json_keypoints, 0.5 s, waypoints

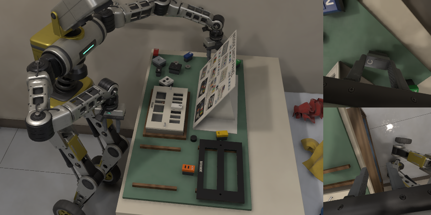R 320 -180 130, 0 0 -100, -94 -34 0, 40. L 469 562 53, 0 0 -100, 66 75 0, 47. Base. Camera 1015 -1145 1311, -33 66 -67, 89 45 1
{"right": {"points": [319.9, -179.4, 250.3, 347.9, -169.4, 130.3, 291.6, -189.9, 130.4]}, "left": {"points": [469.5, 561.9, 173.1, 491.4, 586.9, 53.1, 447.4, 537.0, 53.2]}, "base": [0.0, 0.0, 0.000]}

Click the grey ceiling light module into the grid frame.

{"left": {"points": [461.8, 553.1, 232.7, 483.6, 571.1, 112.6, 439.9, 535.1, 112.7]}, "base": [-0.1, -0.1, 0.000]}
